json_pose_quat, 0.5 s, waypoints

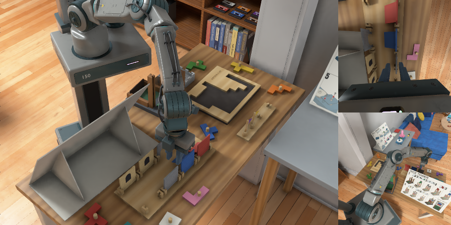R 719 44 132, 0 -1 -100, 87 49 0, 24. Base. Camera 1383 -311 1079, -63 32 -71, 44 90 1
{"arm": {"position": [0.719, 0.044, 0.132], "rotation": [0.004, 0.503, 0.864, -0.003], "gripper": 0.024}, "base": [0.000, 0.000, 0.000]}

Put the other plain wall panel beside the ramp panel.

{"arm": {"position": [0.734, 0.030, 0.113], "rotation": [0.003, 0.543, 0.840, -0.004]}}
